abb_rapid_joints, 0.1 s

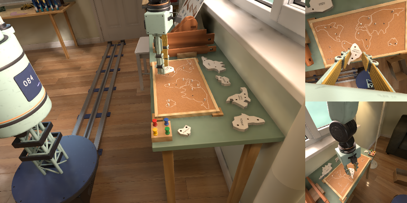R joints -9 49 119 0 12 29, 688 103 85, 1 0 -100, -33 -94 0, 49. Torso joints 168. Camera 660 -680 504, -4 78 -62, 99 -3 -10
MoveAbsJ [-8.9,48.6,118.7,-0.4,12.4,28.8], vmax, fine, tool0;
g_MoveTo 49.1;
Set_torso [168.3];

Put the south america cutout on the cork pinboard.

MoveAbsJ [-10.4,50.4,115.8,0.4,13.9,11.2], vmax, fine, tool0;
g_MoveTo 39.4;
